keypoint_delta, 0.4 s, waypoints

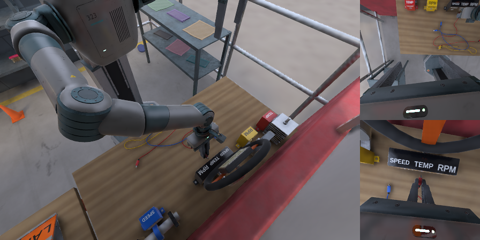R 98 709 258, 14 97 -18, -79 0 -61, 11. L 179 342 638, 0 100 0, -67 0 -74, 128. Base. Camera 763, -2 85 53, 100 2 0

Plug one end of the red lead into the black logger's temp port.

R502500496491501493508501507 L500500500 B500500500
